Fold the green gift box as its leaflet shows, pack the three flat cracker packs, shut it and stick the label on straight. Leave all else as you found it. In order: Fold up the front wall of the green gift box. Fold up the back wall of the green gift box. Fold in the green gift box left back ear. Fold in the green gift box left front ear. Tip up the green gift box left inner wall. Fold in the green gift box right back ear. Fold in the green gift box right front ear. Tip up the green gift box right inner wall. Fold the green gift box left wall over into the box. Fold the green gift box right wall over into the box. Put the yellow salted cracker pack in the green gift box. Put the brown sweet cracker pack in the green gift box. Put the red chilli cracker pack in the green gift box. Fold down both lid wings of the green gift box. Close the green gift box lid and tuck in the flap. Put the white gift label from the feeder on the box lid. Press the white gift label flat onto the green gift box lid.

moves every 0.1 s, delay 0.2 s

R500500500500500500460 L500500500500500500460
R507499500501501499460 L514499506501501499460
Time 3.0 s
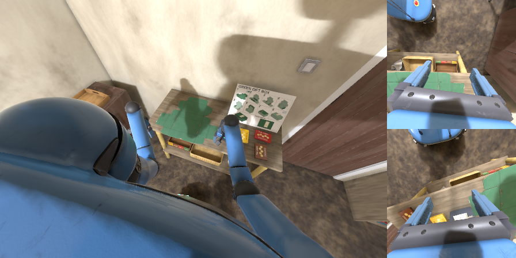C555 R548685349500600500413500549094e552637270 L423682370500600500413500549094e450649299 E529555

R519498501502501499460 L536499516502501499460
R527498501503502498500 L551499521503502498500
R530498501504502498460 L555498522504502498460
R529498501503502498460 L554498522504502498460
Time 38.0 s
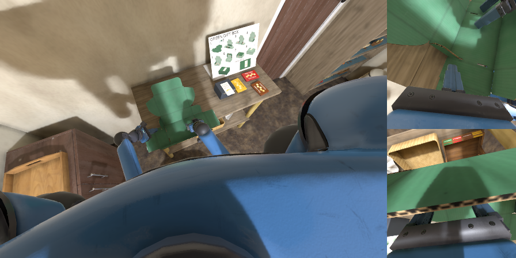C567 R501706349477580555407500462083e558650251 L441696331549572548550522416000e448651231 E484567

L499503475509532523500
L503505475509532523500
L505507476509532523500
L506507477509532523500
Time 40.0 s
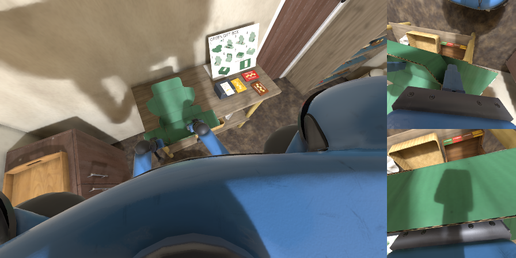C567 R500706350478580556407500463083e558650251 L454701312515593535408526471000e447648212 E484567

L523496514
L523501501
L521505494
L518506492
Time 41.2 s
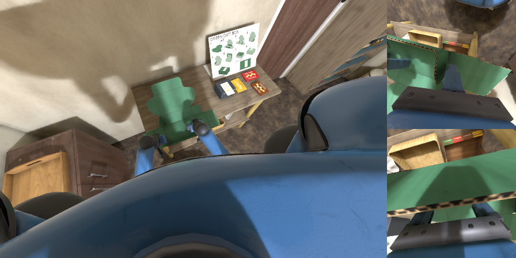C567 R501706350478580556407500463083e558650251 L456700314516592535408527471000e446649214 E484567

hold
hold
L483496489497501493500
L466491477494502486500
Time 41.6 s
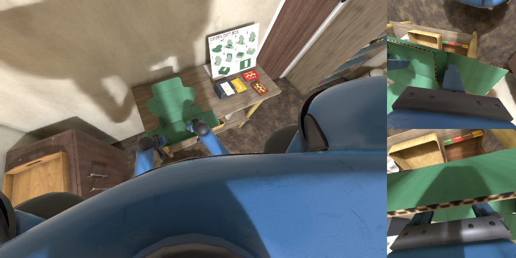C567 R500706349478580556407500463083e558650251 L456700314515592535408526471000e446649214 E484567

L459493475495502484500
L458499478496502485500
L456507483498500487500
L454515487500499488500
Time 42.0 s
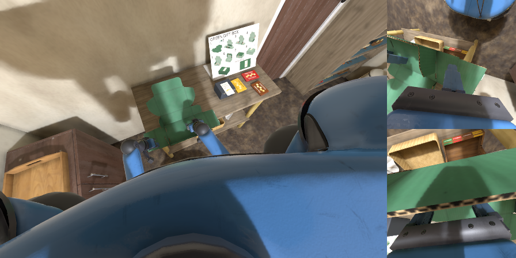C567 R500706350478580556407500463083e558650251 L444698306531590529413540471000e454649215 E484567

L461522491500499490500
L473526496500499492500
L491530503500499495500
L507532508
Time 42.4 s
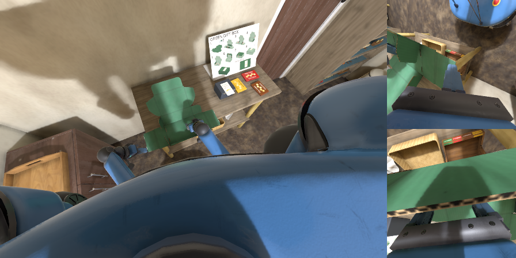C567 R501706349478580556407500463083e558650251 L425703299548583529422555470000e454650227 E484567

L515520509
L514501507
L510482505
L507468503
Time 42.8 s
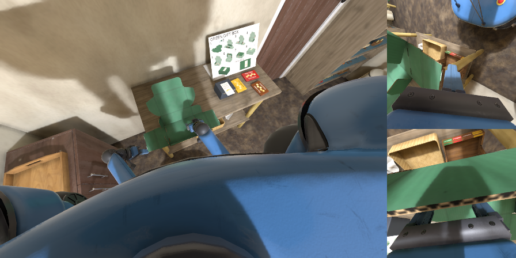C567 R501706349478580556407500463083e558650251 L426715302552580529425559470000e451651230 E484567

L512460505
L518458508
L523459511
L528461512
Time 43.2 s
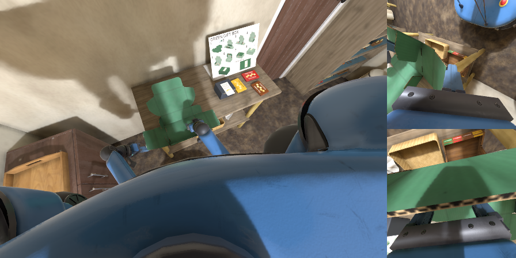C567 R501706350478580556407500463083e558650251 L430702303551581530425558470000e453650227 E484567

L534466514
L539473515
L541480516
L539487517
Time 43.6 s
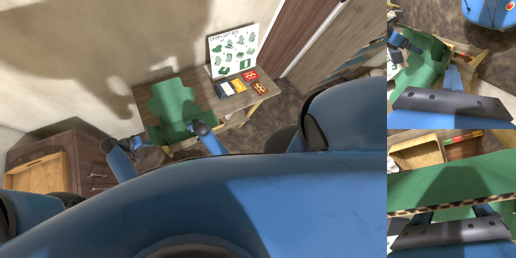C567 R501706350478580556407500463083e558650251 L441685308551581529425558470000e453650224 E484567

L513497506
L475508491
L456519484
L456526485500500500500
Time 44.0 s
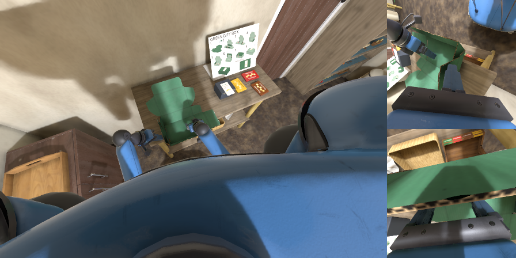C567 R500706350478580556407500463083e558650251 L454680313551581529425558470000e450650222 E484567

L463510489500501507500
L470483493500503517540
L492473509499502519540
L520478529497500515540
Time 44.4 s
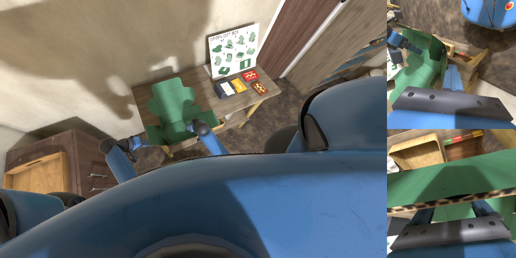C567 R501706350478580556407500463083e558650251 L436687306549582529423556470000e453650224 E484567

L536488539496498514540
L541496540497497516540
L543501539499497517540
L543504538499497517539
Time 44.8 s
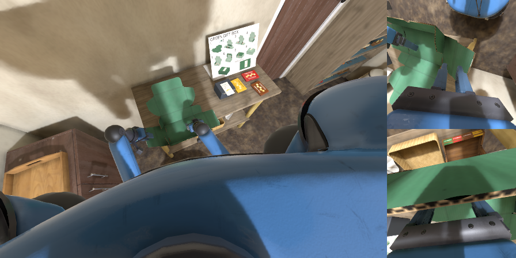C567 R500706350478580556407500463083e558650251 L441677316526593526411534469030e448651229 E484567

L541509536499497516500
L537515532499497514500
L527528525500498509500
L517543517500500504500
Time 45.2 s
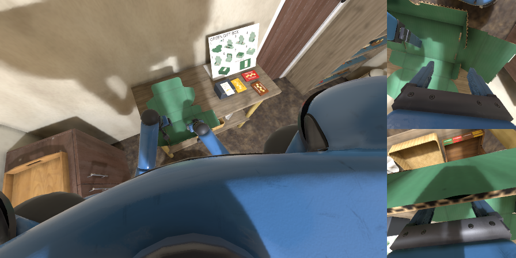C567 R500706350478580556407500463083e558650251 L460679332500597525407509464084e448650244 E484567

L510550509500500502500
L506549505
L502541503
R501508499499500499460 L500530502500500499500
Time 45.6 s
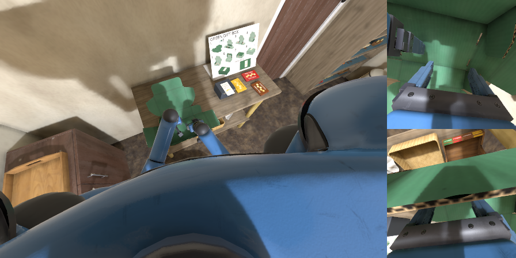C567 R500706349478580556407500463083e558650251 L470696339490597524407499463084e451649250 E484567

R502493498499500499460 L500517501
R503472496498500499460 L499508500
R508464503494496504500
R517473511488492511460
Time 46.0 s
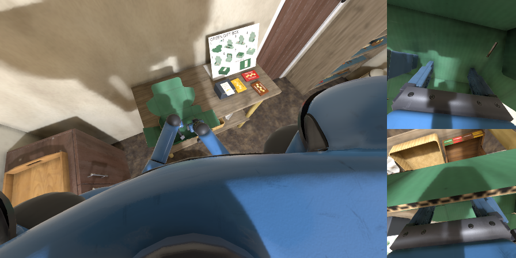C567 R501705349478580555407500463083e558650251 L471708340490596524407500462083e452649250 E484567

R522480516486490515460
R523483518485491516460
R521488520485495516460
R520494522485501517461
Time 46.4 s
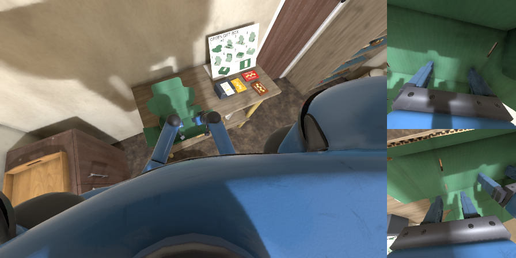C567 R508692352462583540413482455043e553650252 L470708340490596524407500462083e452649250 E484567

R518501523485506517500
R517506525484509516500 L499508500
R515510527484511516500
R512514529485512515500
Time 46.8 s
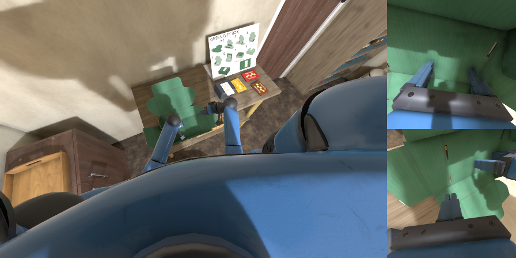C567 R517689361440577522422450462000e550651268 L470708340490597524407500462083e452649250 E484567

R507520530486511514500
R501526531487510513500
R499526527489509511500
R499515516494505506500
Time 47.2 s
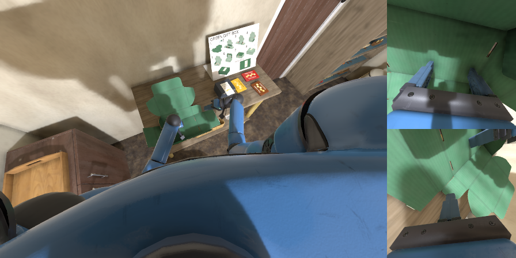C567 R522695373426565517433426489000e554648285 L470708340490597524407500462083e452649250 E484567

R499505505
hold
hold
hold
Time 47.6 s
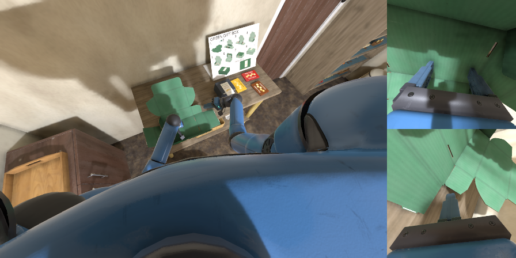C567 R522702380420558517442419502000e556645295 L470708340490597524407500462083e451649250 E484567

hold
R500502502
R500502502
hold
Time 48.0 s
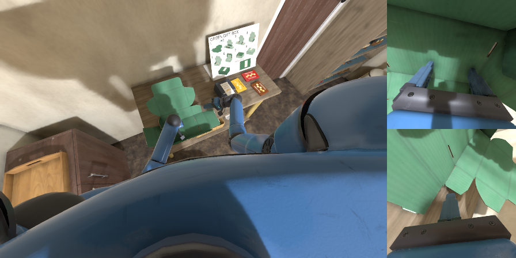C567 R522702380420558517441419502000e556645295 L470708340490597524407500462083e452649250 E484567

R500501502
hold
hold
R494506505
R486514512
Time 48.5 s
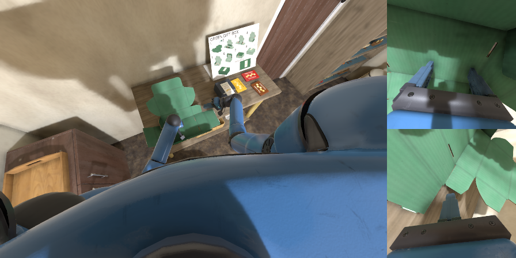C567 R522702381420558517441419502000e556645296 L470708340490596524407500462083e452649250 E484567

R479514512
R475506506
R485496495500500499500
R501487482501500499500
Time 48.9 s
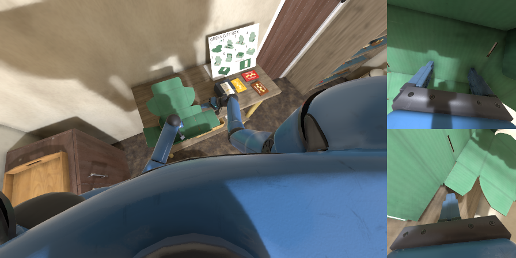C567 R516706384420558516441419502000e554643301 L470708340490597524407500462083e451649250 E484567

R503484473502501498500
R498482471503502497500
R489485473503502497500
R480490477504502497500
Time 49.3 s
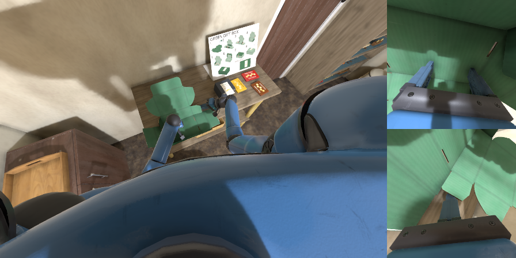C567 R514701378422560518439420501000e552647290 L470708340490596524407500462083e451649250 E484567

R474495484504502497500
R471500491504502497500
R470504495503502498500
R470506496502501499500
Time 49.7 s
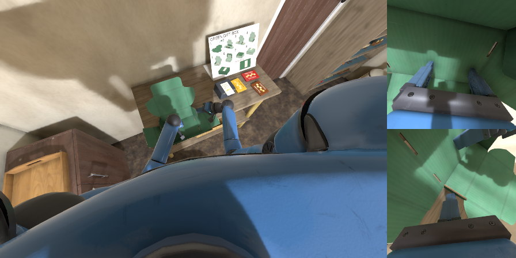C567 R506696368426562525435424498000e550650274 L470708340490596525407500462083e452649250 E484567

R475505496
R483504497
R502501501
R526495506
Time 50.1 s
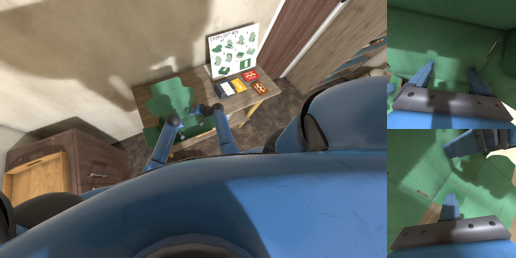C567 R494698365428563528433425497000e549651271 L470708340490596524407500462083e452649250 E484567

R539494510498499502500
R541497511495497504500
R538499505500489500500
R533498495511477492500
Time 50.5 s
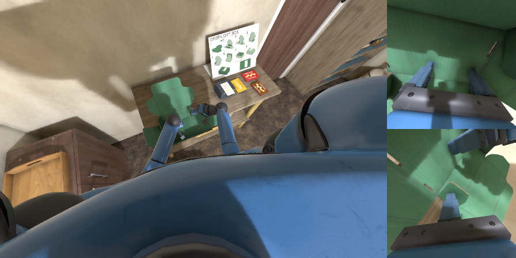C567 R502697367427563527434425497000e550651272 L470708340490596525407500462083e452649250 E484567

R530498488518470488500
R530498486519468487500
R528500485519468487500
R526501485519467487500
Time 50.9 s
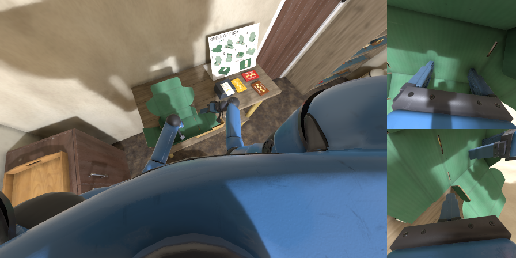C567 R517696365426566514433432468000e552650278 L470708340490596524407500462083e452649250 E484567

R522503483519467487500
R518505481519468487500
R514507479519468486500
R513507479519467486500
